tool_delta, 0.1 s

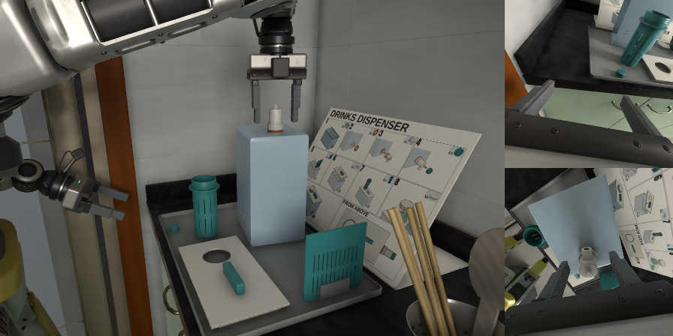R 47 97 685, 1 100 0, 99 -1 14, 66. L -326 325 766, 86 45 25, 28 0 -96, 110. Base. Camera 1205, 0 29 96, 100 1 0

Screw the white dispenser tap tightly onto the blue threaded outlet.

R500500500500500500460 L500500500 B500500500
